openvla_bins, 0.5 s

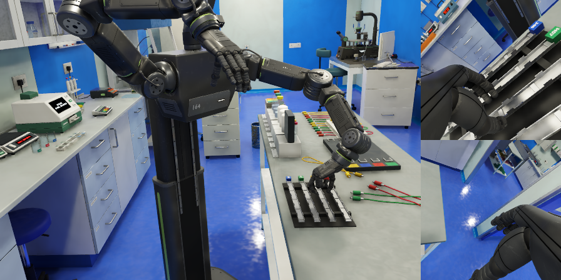R 41 -120 761, 6 95 32, 67 20 -72, 81, tips 13 -10 103, 18 89 104, 3 90 105, -11 90 102, -24 88 86. L 378 170 1196, 6 94 32, 100 -4 -9, 29, tips 13 -19 104, 20 -60 105, 5 -60 105, -8 -34 55, -18 -33 50. Base. Camera 614, -6 -95 -32

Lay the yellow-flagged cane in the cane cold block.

128 128 128 128 128 128 255 128 128 128 128 128 128 128 128 128 128 128 128 128 128 128 128 140 132 128 128 128 92 128 128 128 128 128 128 128 128 128 128 128 128 128 128 128 128 128 128
